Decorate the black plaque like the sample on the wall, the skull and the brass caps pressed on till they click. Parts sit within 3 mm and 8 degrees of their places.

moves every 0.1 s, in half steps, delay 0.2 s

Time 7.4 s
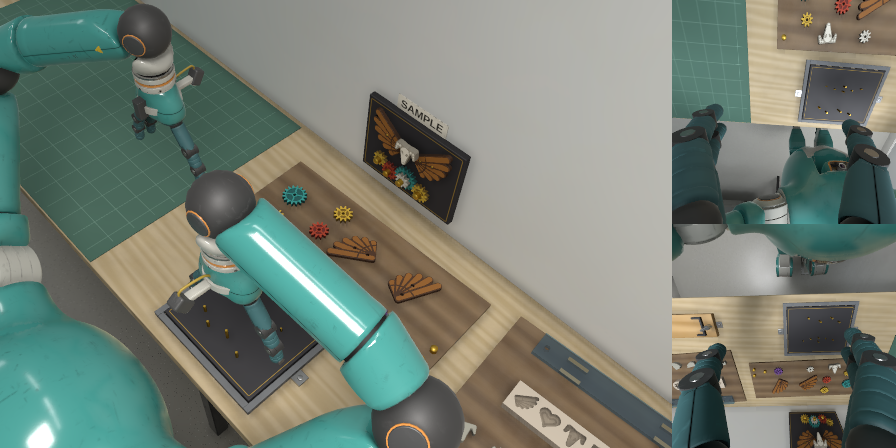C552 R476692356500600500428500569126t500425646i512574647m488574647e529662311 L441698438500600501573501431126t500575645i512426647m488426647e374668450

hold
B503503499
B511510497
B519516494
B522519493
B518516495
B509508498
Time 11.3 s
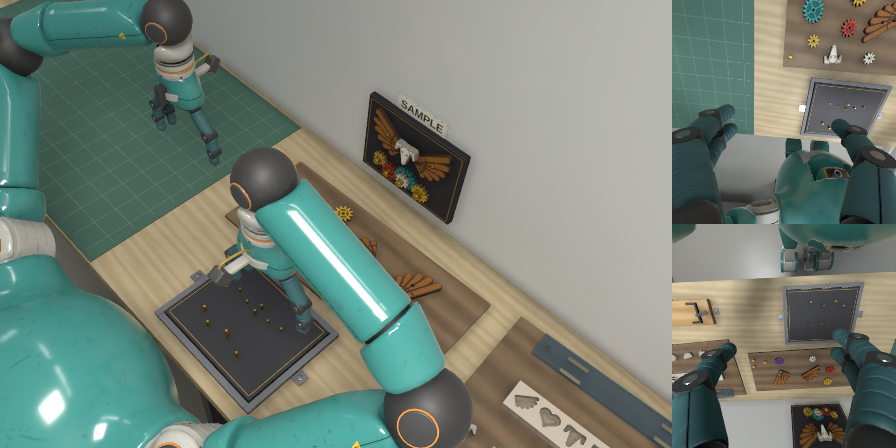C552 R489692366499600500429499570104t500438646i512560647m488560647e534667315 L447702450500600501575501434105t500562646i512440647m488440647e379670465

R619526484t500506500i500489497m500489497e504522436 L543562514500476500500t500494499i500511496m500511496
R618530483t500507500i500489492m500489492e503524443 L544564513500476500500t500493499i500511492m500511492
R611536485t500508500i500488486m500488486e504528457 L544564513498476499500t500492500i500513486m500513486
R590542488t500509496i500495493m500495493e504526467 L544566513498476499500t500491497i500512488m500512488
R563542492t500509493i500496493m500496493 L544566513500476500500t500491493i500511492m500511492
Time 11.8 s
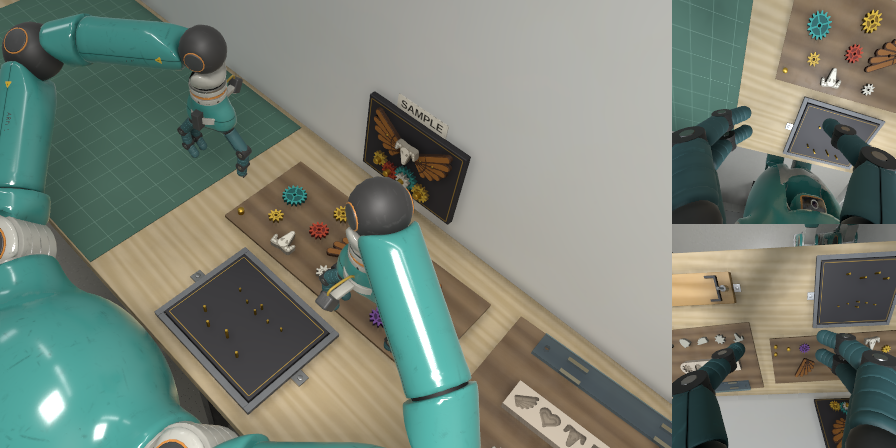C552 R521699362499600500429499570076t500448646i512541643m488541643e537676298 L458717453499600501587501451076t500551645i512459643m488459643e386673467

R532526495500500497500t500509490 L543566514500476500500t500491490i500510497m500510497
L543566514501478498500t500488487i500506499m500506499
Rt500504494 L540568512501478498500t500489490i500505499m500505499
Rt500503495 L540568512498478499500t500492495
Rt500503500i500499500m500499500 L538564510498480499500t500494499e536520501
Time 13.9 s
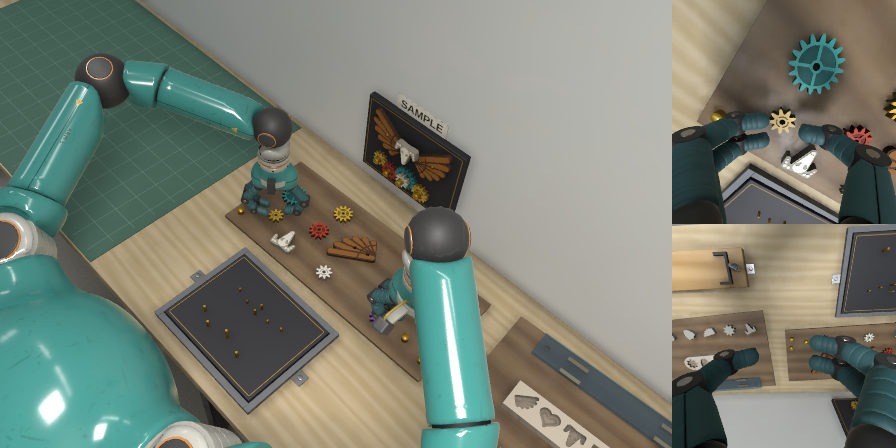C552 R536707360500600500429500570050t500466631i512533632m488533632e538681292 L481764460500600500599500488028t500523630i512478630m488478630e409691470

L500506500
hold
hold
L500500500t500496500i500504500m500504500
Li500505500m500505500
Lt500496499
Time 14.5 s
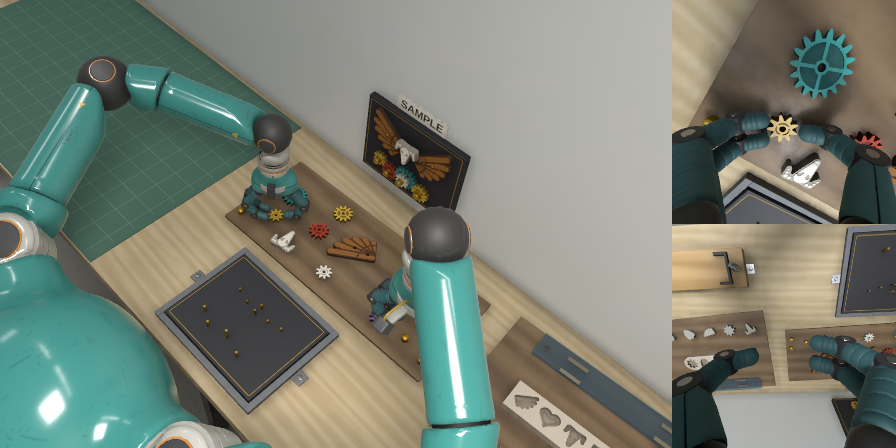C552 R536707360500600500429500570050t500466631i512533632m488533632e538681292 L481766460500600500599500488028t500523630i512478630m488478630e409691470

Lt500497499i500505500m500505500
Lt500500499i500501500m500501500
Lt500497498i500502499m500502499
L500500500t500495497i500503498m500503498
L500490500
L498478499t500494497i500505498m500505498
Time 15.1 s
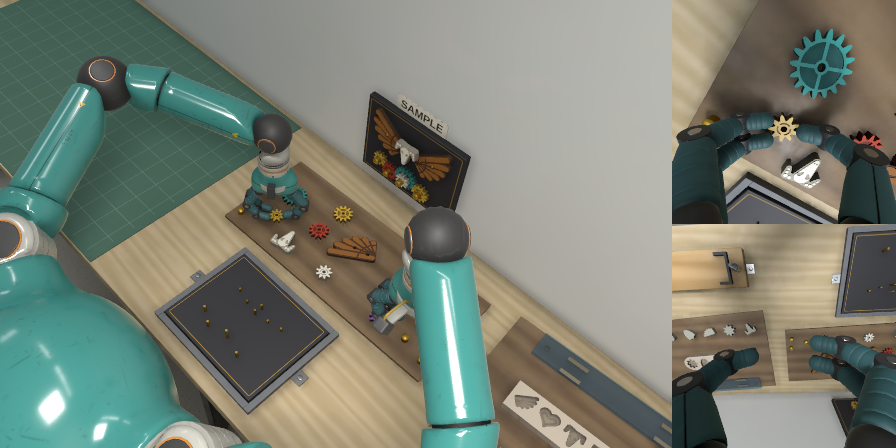C552 R536707360500600500429500570050t500466631i512533632m488533632e538681292 L481766460500600500599500488022t500521630i512482631m488482631e409691470

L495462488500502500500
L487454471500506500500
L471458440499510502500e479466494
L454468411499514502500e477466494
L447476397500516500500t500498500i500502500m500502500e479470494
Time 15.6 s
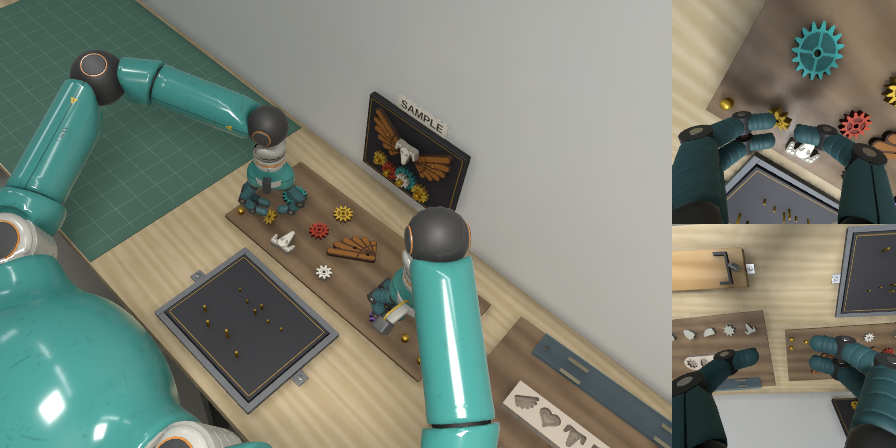C552 R536707360500600500429500570050t500466631i512533632m488533632e538681292 L478757453500600500599500484013t500516627i512486629m488486629e406686469

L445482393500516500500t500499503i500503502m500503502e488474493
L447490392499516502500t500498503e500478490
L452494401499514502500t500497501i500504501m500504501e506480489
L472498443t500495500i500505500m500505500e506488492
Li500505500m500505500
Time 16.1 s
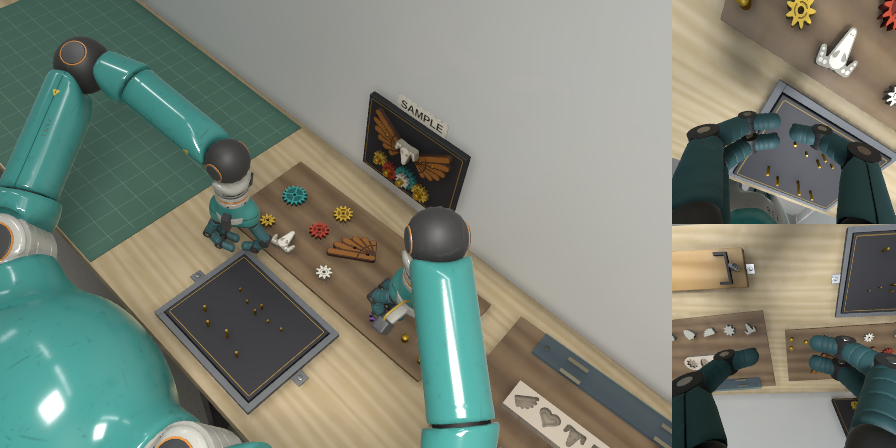C552 R536707360500600500429500570050t500466631i512533632m488533632e538681292 L465752427500600501596500471008t500514630i512489631m488489631e403680467

Lt500496500i500505500m500505500
L500498500500500500500t500503500i500495500m500495500
L500488503t500513500i500485500m500485500
L505476509t500515500i500483500m500483500
L514460524
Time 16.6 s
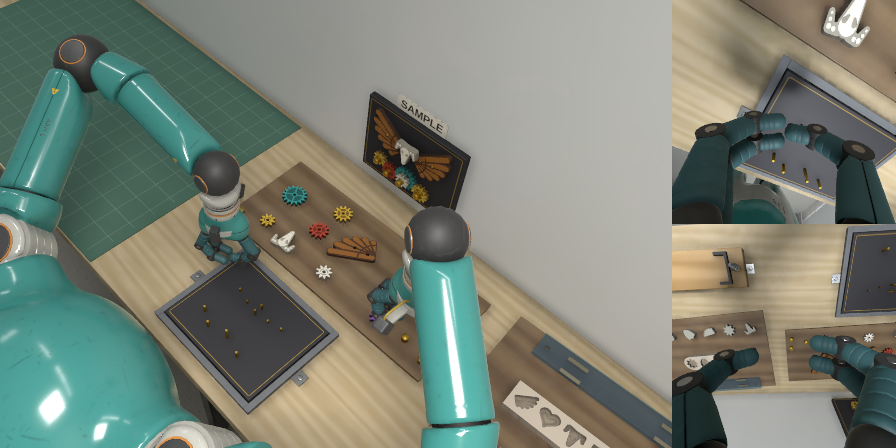C552 R536707360500600500429500570050t500466631i512533632m488533632e538681293 L462752423500600501595500469002t500511629i512491631m488491631e404678466

L521448538
L522448546i500498500m500498500
L522456546
L514472530
hold
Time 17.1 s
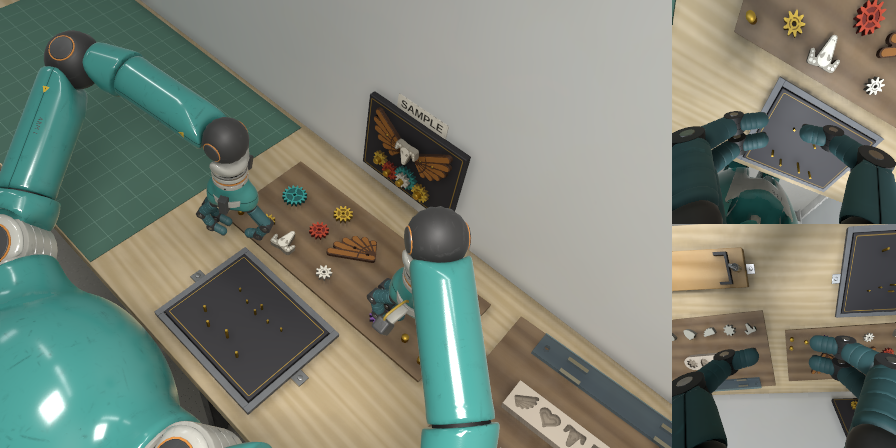C552 R536707360500600500429500570050t500466631i512533632m488533632e538681293 L467740432500600500595500469030t500524629i512477631m488477631e401676466

hold
hold
L507504511500504500500t500507500i500493500m500493500
L515510525500510500500t500509501i500491500m500491500
L524516546500516500500e509514505
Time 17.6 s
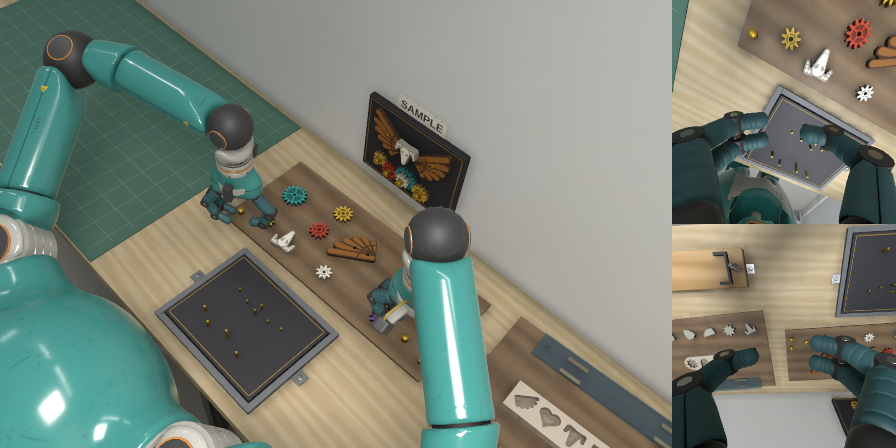C552 R536707360500600500429500570050t500466631i512533632m488533632e538681293 L468738434500600501595500469031t500525629i512477631m488477631e401676466

L535522565501522498500t500503500e511518506
L545530581501528498500e519528508
L552538591500532500500e529536508
L552542597500534500500e535542508
L550546593501532498500e539540503
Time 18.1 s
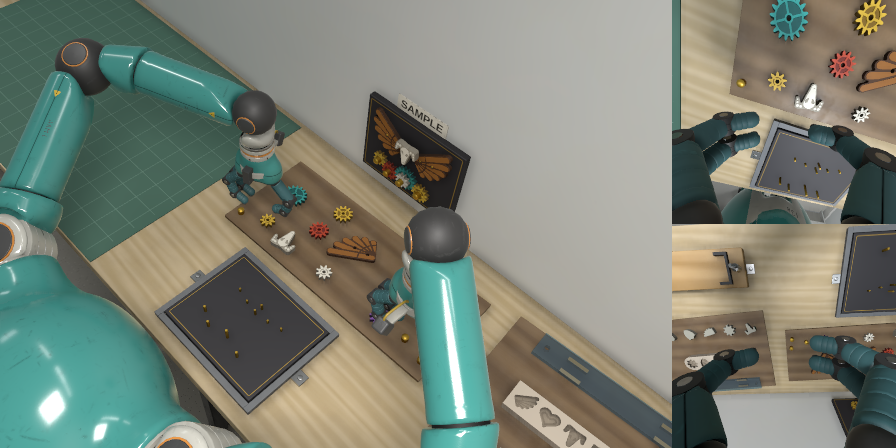C552 R536706360500600500429500570050t500466631i512533632m488533632e538681293 L479745453500600500585500448048t500533630i512468631m488468631e406683468

L547548582501528498500
L538546567501524498500
L524540543501516498500
L512532523501508498500
L505516509501504498500
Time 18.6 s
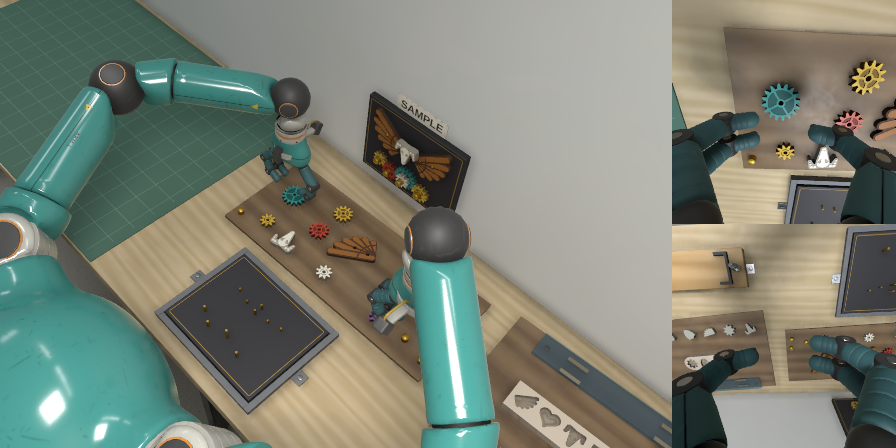C552 R536707360500600500429500570050t500466631i512533632m488533632e538681293 L489756472499600499571500430048t500533630i512468631m488468631e414692468

hold
hold
hold
L500510497
L498522496
L500526497
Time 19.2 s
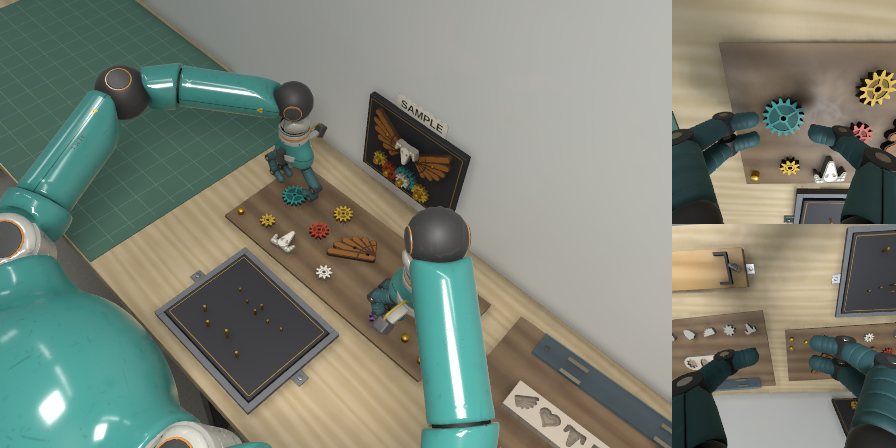C552 R536707360500600500429500570050t500466631i512533632m488533632e538681293 L490759474500600500569500428048t500533630i512468631m488468631e416695468

L500524500
L500520500
L500512500
L500506500
hold
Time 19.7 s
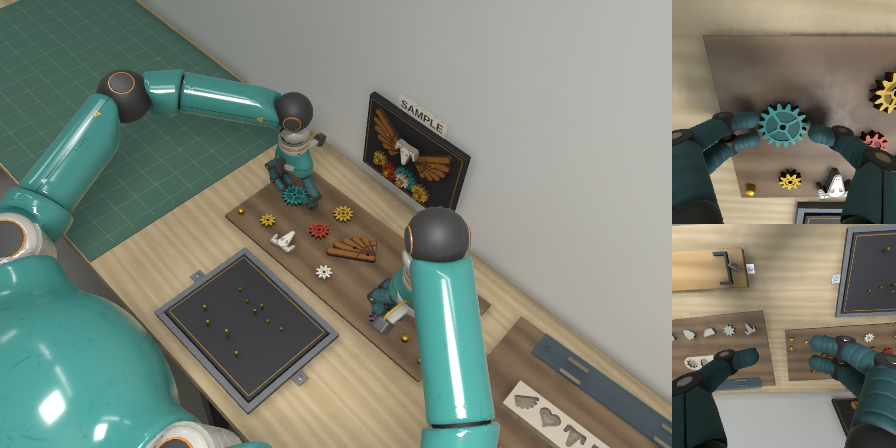C552 R536707360500600500429500570050t500466631i512533632m488533632e538681293 L490765474500600500569500428048t500533630i512468631m488468631e416697469

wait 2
Lt500496500i500505500m500505500
hold
Li500505500m500505500
Li500505500m500505500
Lt500497499i500501499m500501499
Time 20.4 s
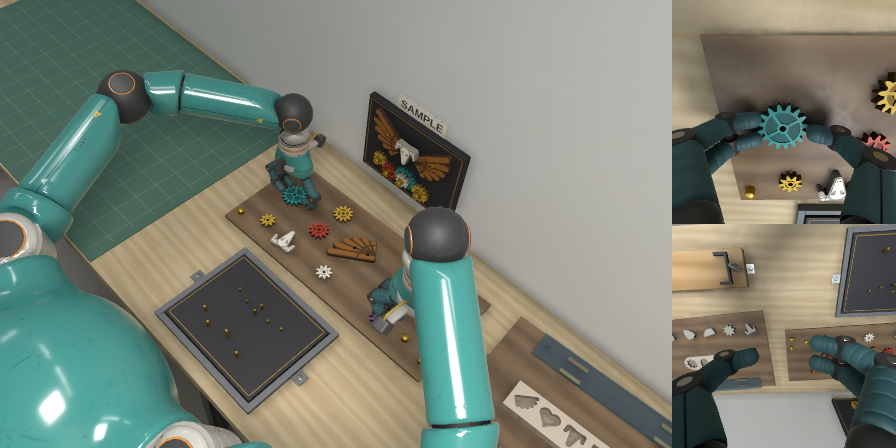C552 R536707360500600500429500570050t500466631i512533632m488533632e538681293 L490766474500600500569500428042t500530630i512471631m488471631e416698469

Lt500495498i500502499m500502499
Lt500492497i500503498m500503498
hold
L500494500i500505498m500505498
L500484500
L498472493500496500500
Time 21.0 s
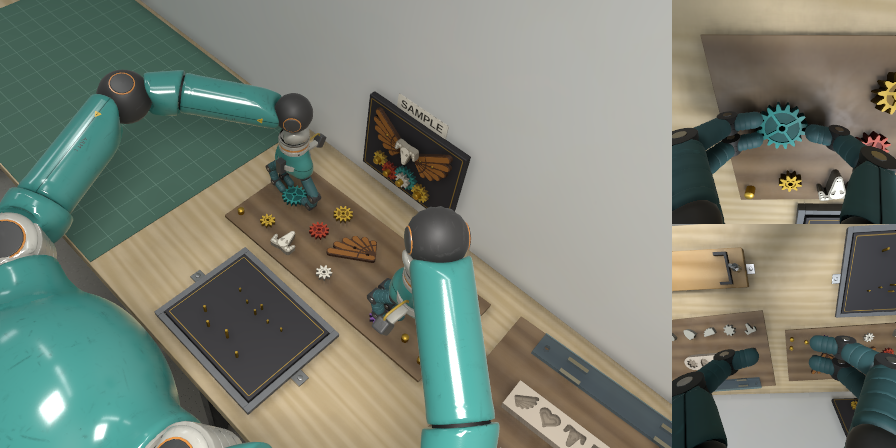C552 R536707360500600500429500570050t500466631i512533632m488533632e538681293 L490766474500600500569500428041t500530630i512471631m488472631e416698469

L494462482500492500500
L487460456500482500500
L475464423500466500500e476462498
L469474399499456502500e478458495
L467480392499452502500e482462493
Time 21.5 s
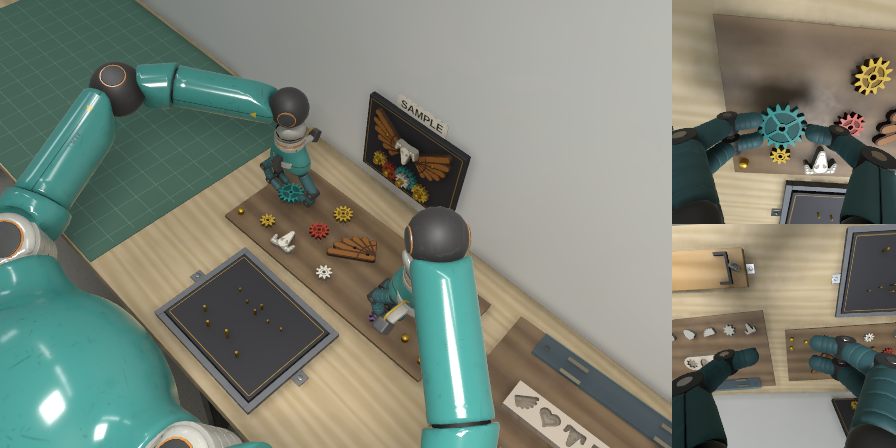C552 R536707360500600500429500570050t500466631i512533632m488533632e538681293 L488757467500600500576500436041t500530630i512471631m488472631e414693469

L468486391499452502500e492468491
L466490390499452502500e500470487
L466492390499452502500e504468485
L465494388499450502500e514468480
L465494388499450502500e523468475
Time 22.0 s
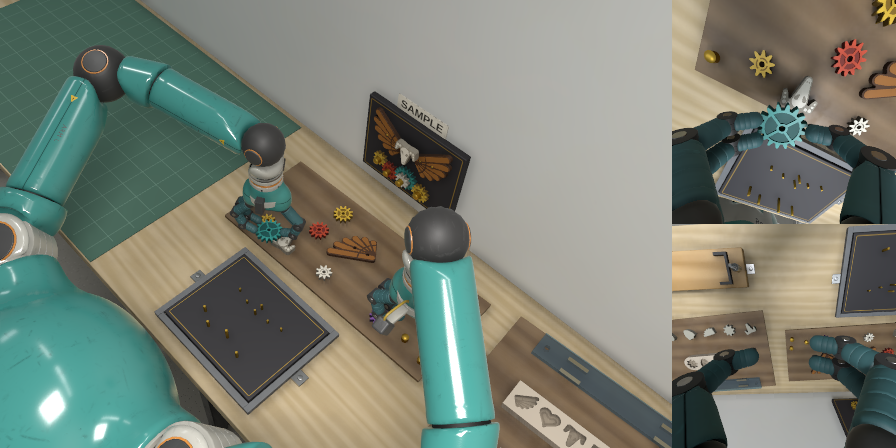C552 R536707360500600500429500570050t500466631i512533632m488533632e538681293 L479753437500600501597500474041t500530630i512471631m488472631e411683467

L466498390499450502500e530466470
L466500390499450502500e536464462
L465502391499452502500e541464456
L469504399499456502500e541466453
L476508419497462500500e537480461
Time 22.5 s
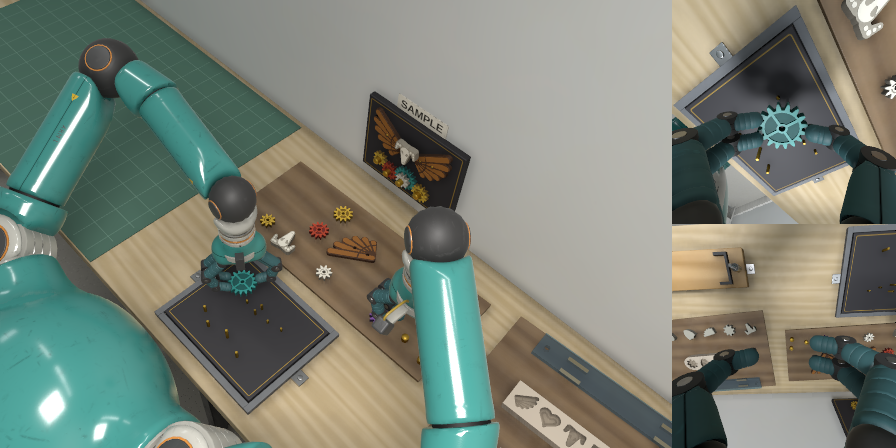C552 R536707360500600500429500570050t500466631i512533632m488533632e538681293 L469752407500600501598500520041t500530630i512471631m488472631e417674459

L481512441497472500500e532500477
L488512464499482502500e526512490
L494510482499490502500e517514498
L498506493
hold
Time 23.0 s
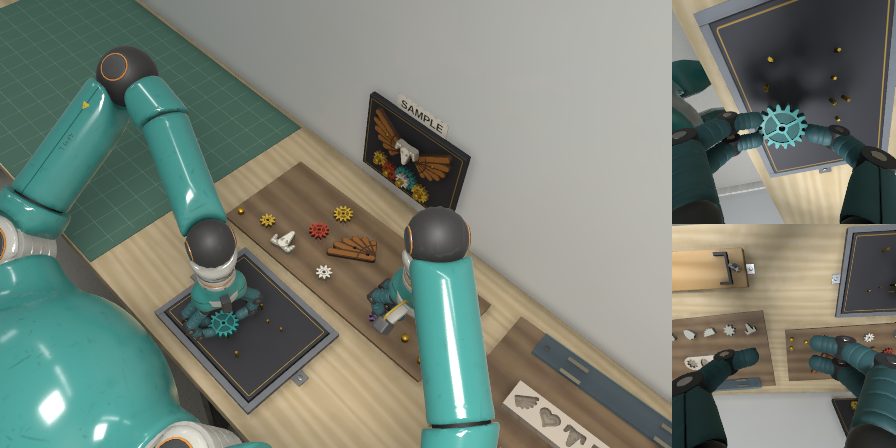C552 R536707360500600500429500570050t500466631i512533632m488533632e538681293 L464755390500600500589500545041t500530630i512471631m488472631e427670450

hold
hold
L504502501501502498500
L507506504
L506508502
L503510500501500498500
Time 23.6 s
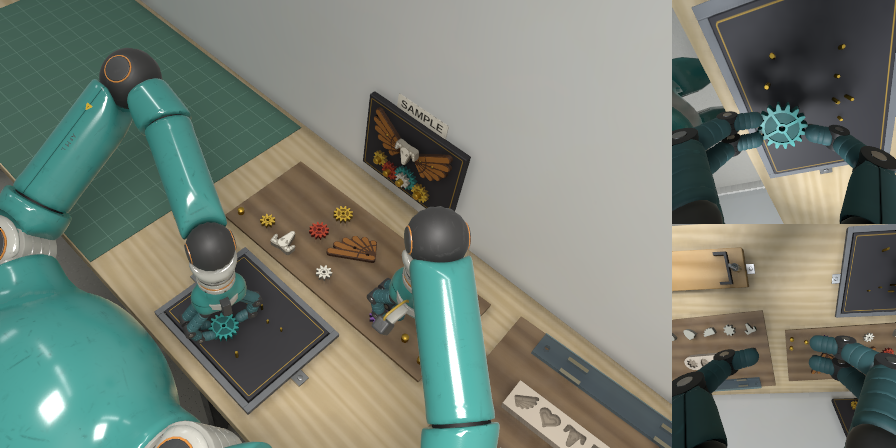C552 R536707360500600500429500570050t500466631i512533632m488533632e538681292 L464756389501600500589499545041t500530630i512471631m488472631e428671450

L500510500
L500510500
L500510500
L500512500
L500514500
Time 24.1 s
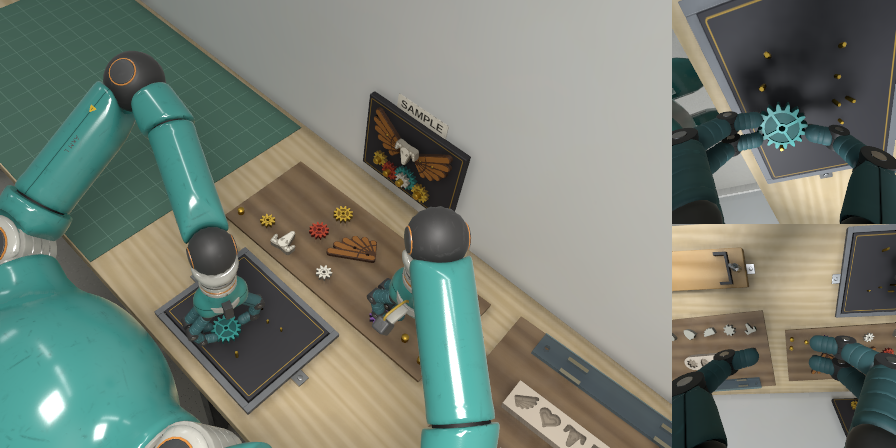C552 R536707360500600500429500570050t500466631i512533632m488533632e538681292 L465759390501600501589498545041t500530630i512471631m488472631e430672449

L500514500
L500514500
L500512500
L500512500
L500512500
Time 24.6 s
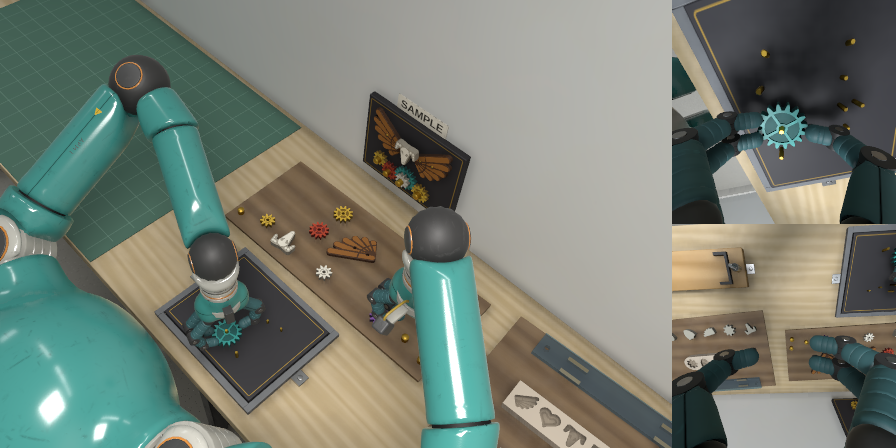C552 R536707360500600500429500570050t500466631i512533632m488533632e538681292 L465762390501600501589498545041t500530630i512471631m488472631e431674449

L500508500
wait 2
Lt500495498i500504499m500504499
Lt500498500i500501500m500501500
Lt500501500i500499500m500499500
Lt500502500i500498500m500498500
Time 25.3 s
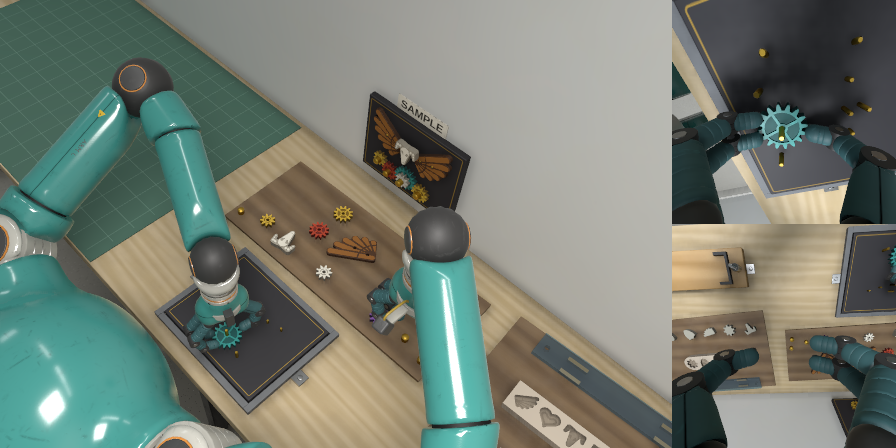C552 R536707360500600500429500570050t500466631i512533632m488533632e538681292 L465764390501600501589498545041t500530630i512471631m488472631e432675449

Lt500504500i500496500m500496500
Li500497500m500497500
Lt500502500
hold
hold
hold
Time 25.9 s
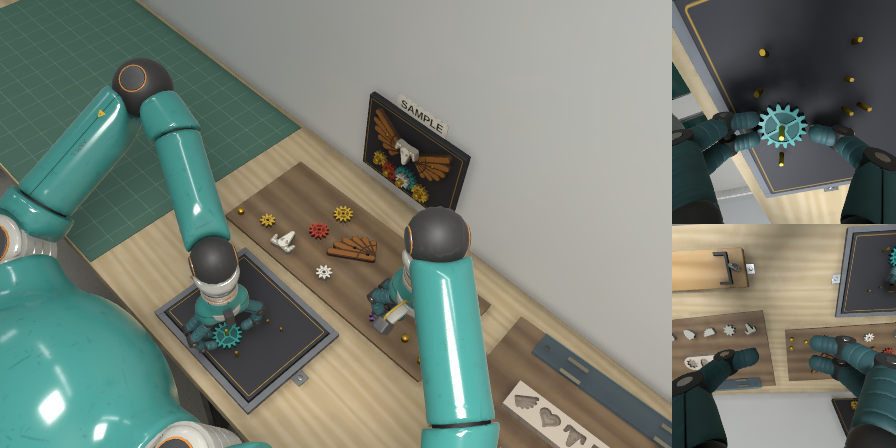C552 R536707360500600500429500570050t500466631i512533632m488533632e538681292 L465764390501600501589498545048t500533630i512468631m488468631e432675449

L502498501
L502486501
L500470503
L501454514500498500500
L506446533500496500500
L514458568500492500500
L519476600499490502500e435506545
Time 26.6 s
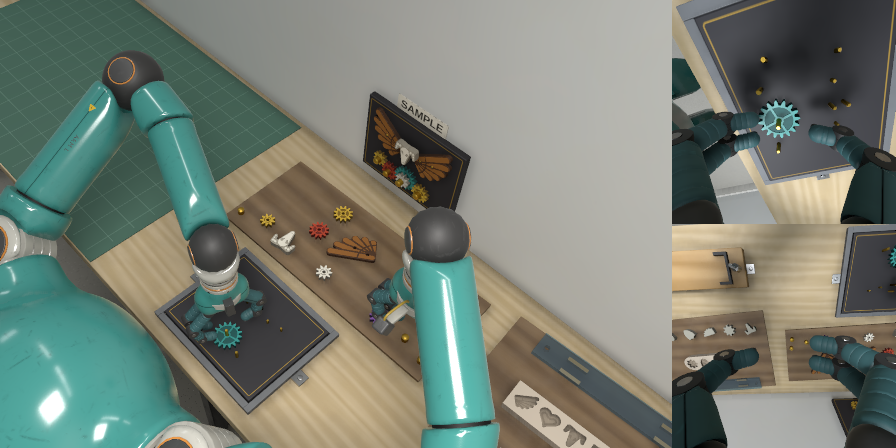C552 R536707360500600500429500570050t500466631i512533632m488533632e538681292 L465756392502600501589498546048t500533630i512468631m488468631e429673450

L520490615499488502500
L520496617500486500500
L522502619500486500500
L522506619500486500500
L522510616502486501500
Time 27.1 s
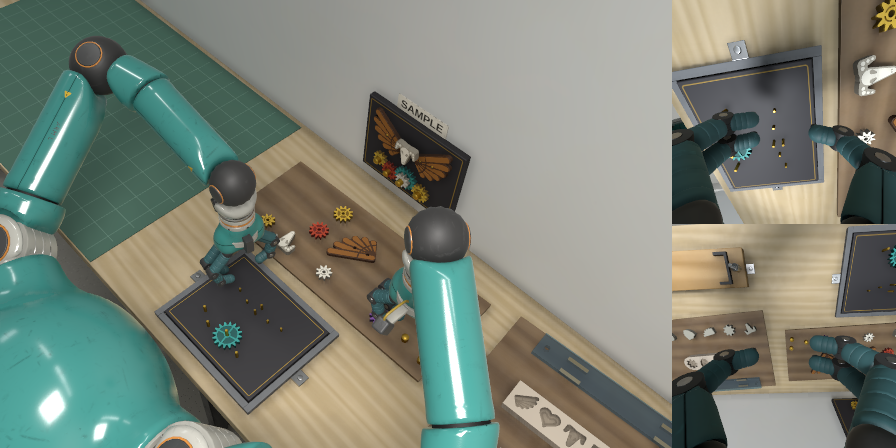C552 R536707360500600500429500570050t500466631i512533632m488533632e538681292 L471751423501600500582500557048t500533630i512468631m488468631e410677464

L522514616503486500500e479520516
L519520603501488498500e486516511
L516524588500490500500
L512526559500494500500
L506524531503496500500
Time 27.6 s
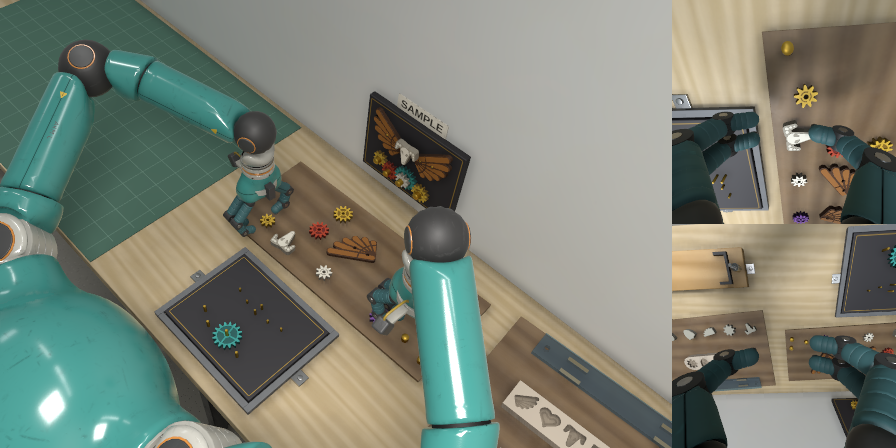C552 R536707360500600500429500570050t500466631i512533632m488533632e538681292 L475755450500600499576500566048t500533630i512468631m488468631e404682468

L503514513
hold
hold
hold
L501504498t500492500i500508500m500508500
L501508498t500499500i500501500m500501500
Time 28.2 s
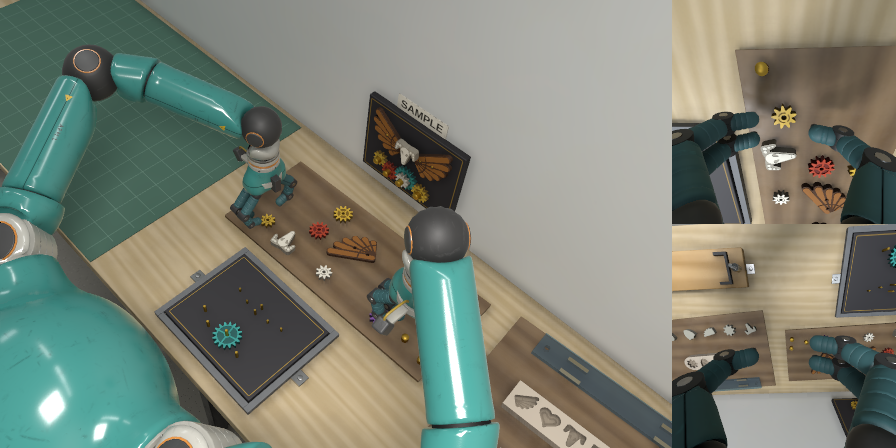C552 R536707360500600500429500570050t500466631i512533632m488533632e538681292 L477759457500600500574500567048t500533630i512468631m488468631e405685469

L500510500t500498498i500502499m500502499
L500510500498500499500t500495499i500505500m500505500
L502510501t500494500i500505500m500505500
L502510501i500505500m500505500
L500514500t500497500i500503500m500503500
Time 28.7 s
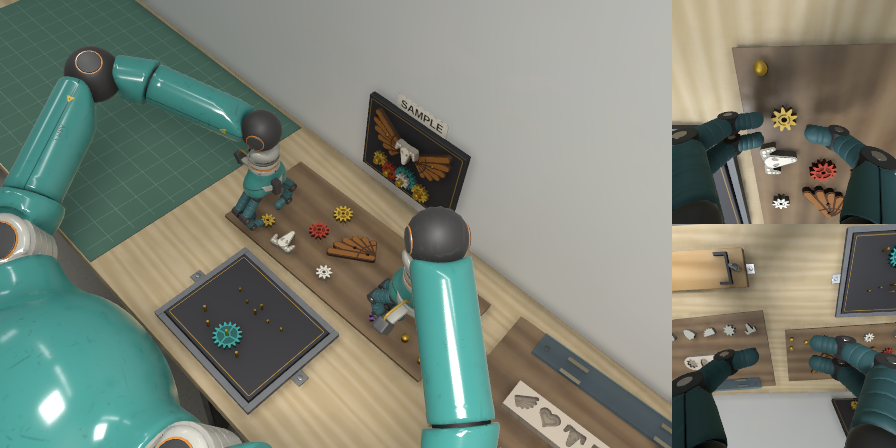C552 R536707360500600500429500570050t500466631i512533632m488533632e538681292 L477761457500600500574500567037t500528629i512474630m488474631e405686470

L500520500
L500518500t500501500
L500512500t500499500i500501500
L500506500t500500499i500502500m500502500
Lt500499500i500501500m500501500
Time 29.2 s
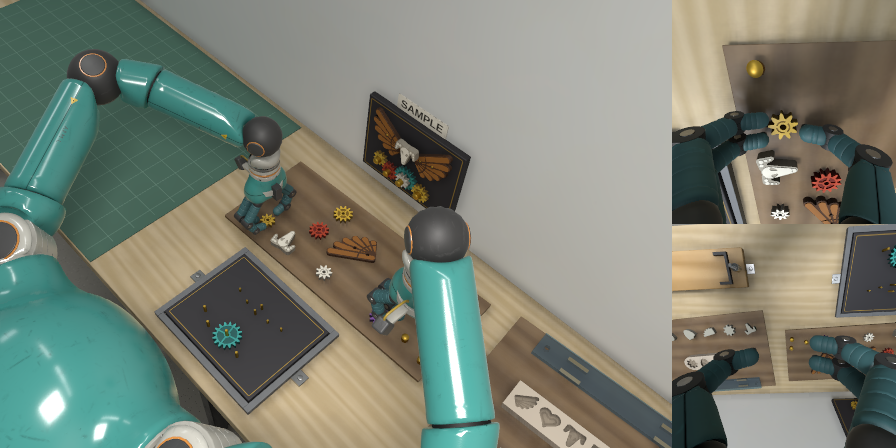C552 R536707360500600500429500570050t500466631i512533632m488533632e538681292 L477765457500600500574500567030t500524629i512477630m488477630e406688470

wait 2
Lt500495500i500505500m500505500
hold
Li500505500m500505500
Lt500501500i500501500m500501500
Lt500499498i500501499m500501499
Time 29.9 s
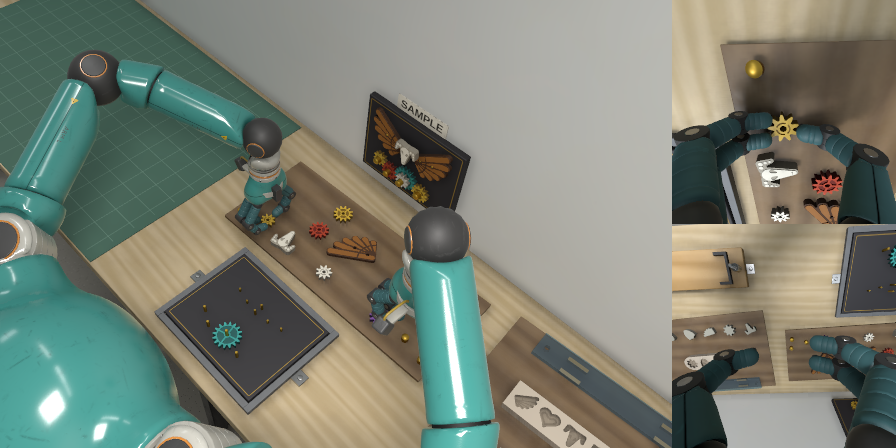C552 R536707360500600500429500570050t500466631i512533632m488533632e538681292 L477766457500600500574500567022t500521630i512481631m488481631e406688470

Lt500496497i500503498m500503498
Lt500495497
hold
L500494500t500494498i500504499m500505499
L500486500m500505498
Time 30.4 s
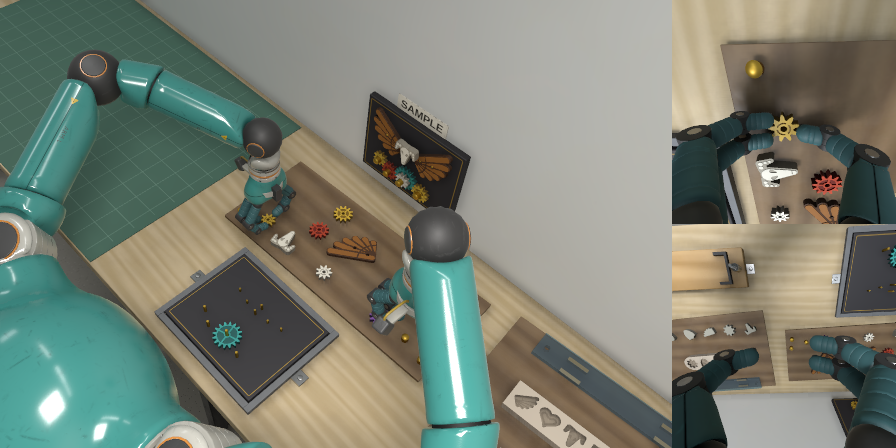C552 R536707360500600500429500570050t500466631i512533632m488533632e538681292 L477766457500600500574500567022t500521629i512482630m488482630e406688470

L498472496500502500500
L493458486500504500500
L483456460500510500500
L469462428500518500500
L458470406500524500500e489468488
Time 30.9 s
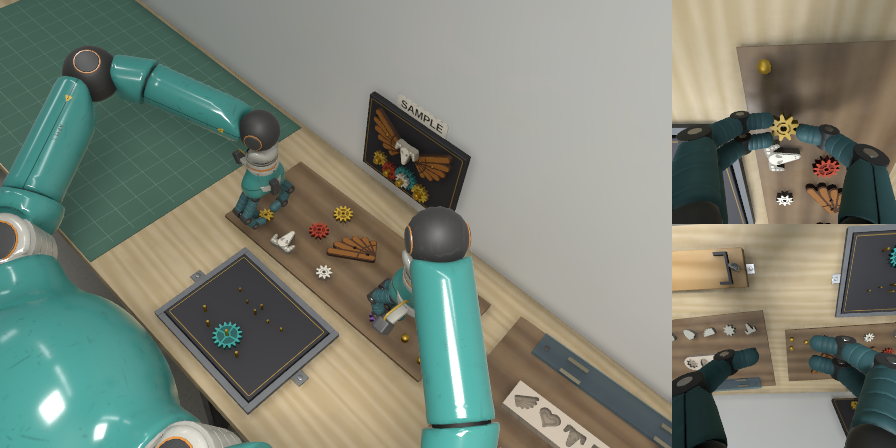C552 R536707360500600500429500570050t500466631i512533632m488533632e538681292 L475758453501600500576500564022t500521630i512482631m488482631e404685469

L456478396500526500500
L454486395499526502500
L452490394499526502500
L454496395499526502500e522476482
L454502395499526502500e532474477
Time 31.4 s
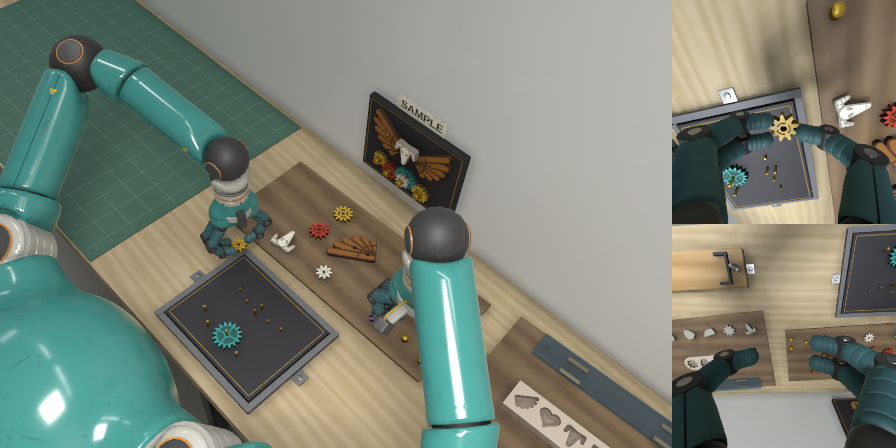C552 R536707360500600500429500570050t500466631i512533632m488533632e538681293 L464753429501600500588499547022t500521630i512482631m488482631e402679467

L458508406499524502500
L466514425499518502500
L478520451499512502500
L489526478
L497522495
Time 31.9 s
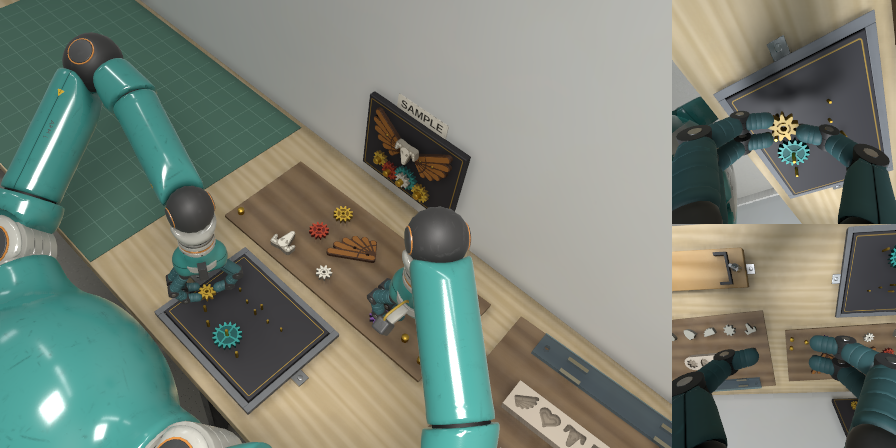C552 R536707360500600500429500570050t500466631i512533632m488533632e538681293 L454754404500600500596500527021t500521630i512482631m488482631e410673462

L500510500
hold
hold
L502502501
L499504502500502500500
L499506502
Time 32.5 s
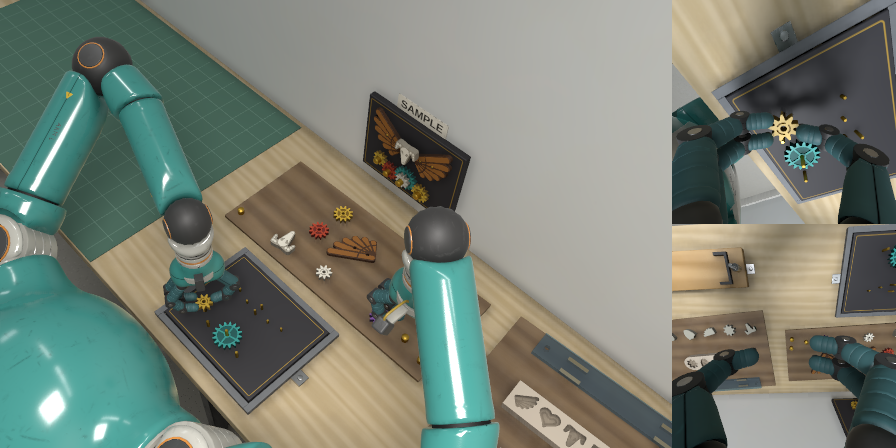C552 R536707360500600500429500570050t500466631i512533632m488533632e538681293 L453758403500600500596500526021t500521630i512482631m488482631e414675461

L500508500
L500510500
L500510500
L500512500
L500516500
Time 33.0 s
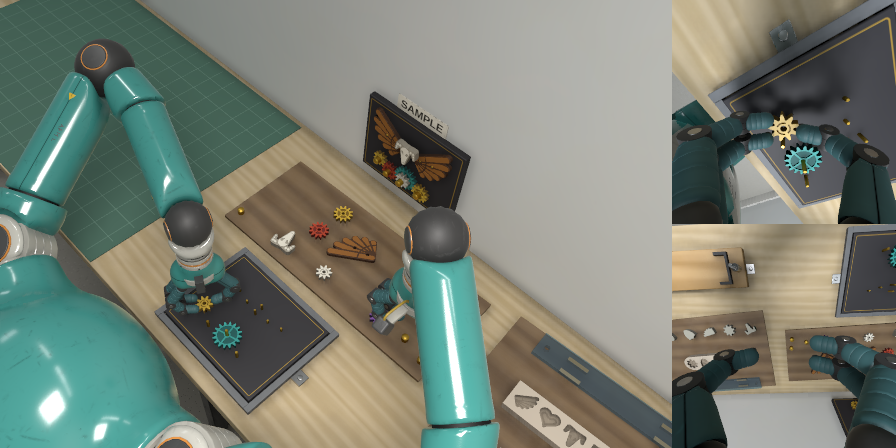C552 R536707360500600500429500570050t500466631i512533632m488533632e538681293 L453760403500600500597500525021t500521630i512482631m488482631e414676461

L500518500
L500516500
hold
L500502500
hold
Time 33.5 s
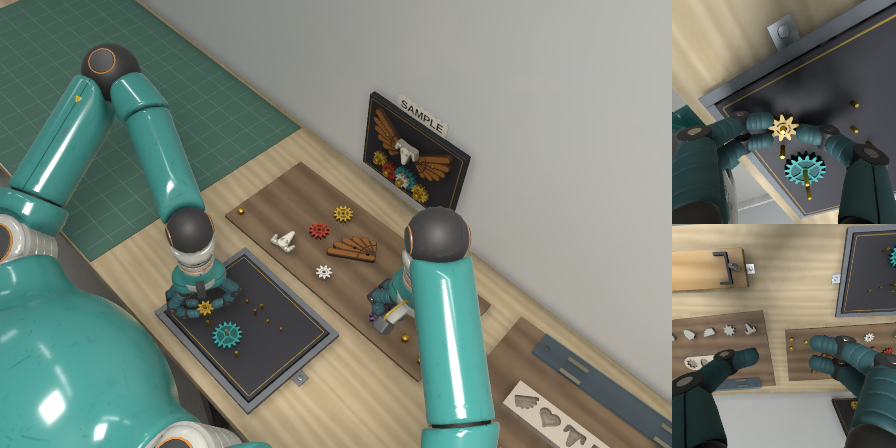C552 R536707360500600500429500570050t500466631i512533632m488533632e538681293 L453764403500600500597500525021t500521630i512482631m488482631e416678462

hold
Lt500497499i500503499m500502499
Lt500499500i500501500m500501500
Lt500502500i500498500m500498500
Lt500503500i500497500m500497500
Li500496500m500496500
hold
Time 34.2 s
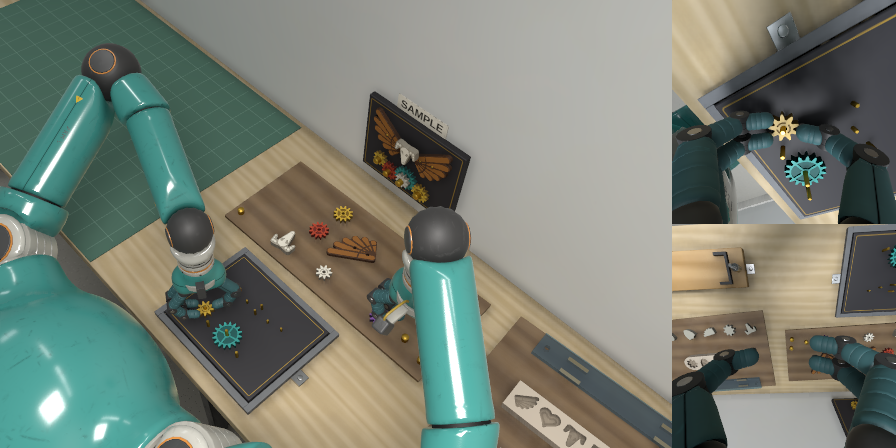C552 R536707360500600500429500570050t500466631i512533632m488533632e538681293 L453764403500600500597500525023t500521630i512481631m488481631e416678462

hold
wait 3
L500492500
L500478500e491480492
L510460503e485474493
L525444510
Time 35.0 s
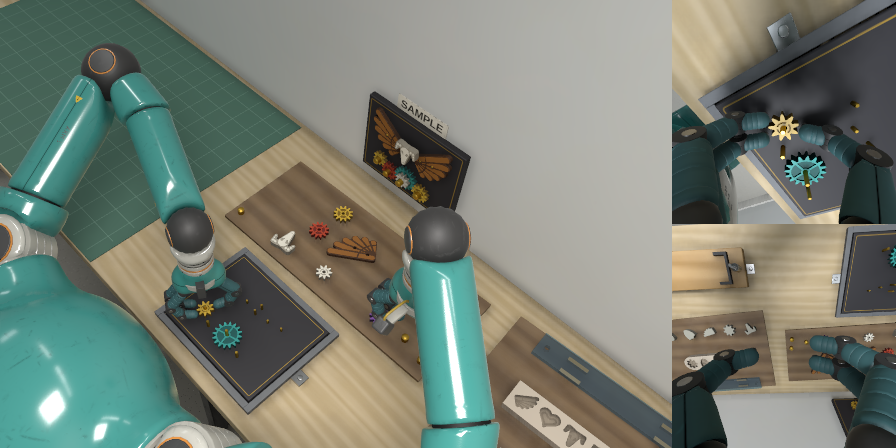C552 R536707360500600500429500570050t500466631i512533632m488533632e538681293 L453763403500600500597500526028t500524630i512478631m488478631e415677461

L552448522
L586468537
L608486547
L614498550e548518485
L614504550501500498500
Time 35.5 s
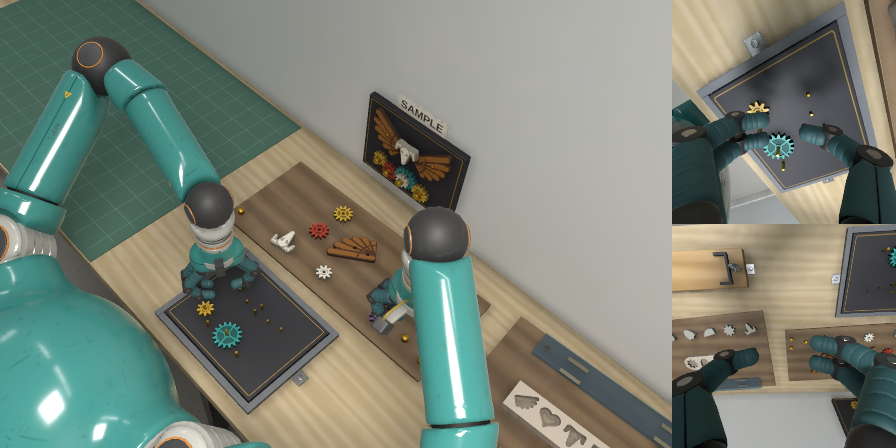C552 R536706360500600500429500570050t500466631i512533632m488533632e538681292 L464752408500600500597500526028t500524630i512478631m488478631e415675460

L614510550
L608518547
L598524541501500496500
L576528531
L548530521
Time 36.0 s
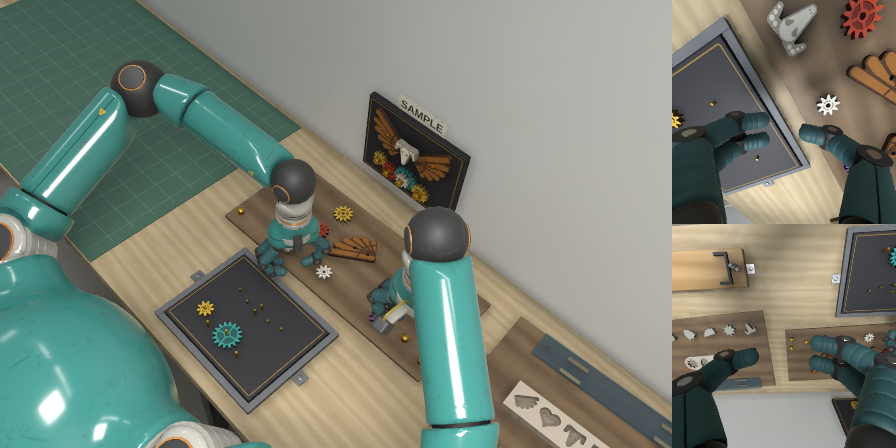C552 R536707360500600500429500570050t500466631i512533632m488533632e538681292 L495753421499600499597501526029t500524630i512478631m488478631e430683455

L522524511
hold
hold
hold
L503512500
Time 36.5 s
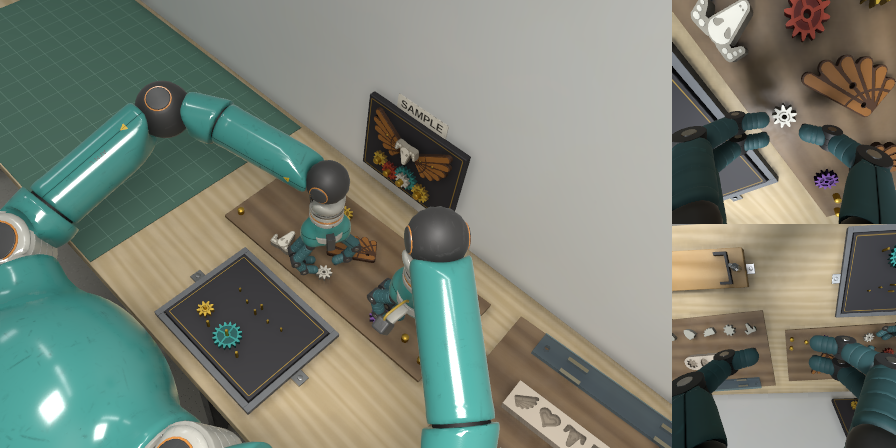C552 R536707360500600500429500570050t500466631i512533632m488533632e538681293 L506759426500600500597500526029t500524630i512478631m488478631e437689452

L504524501502500501500
L502528501
L500524500
L498520499
L500514500
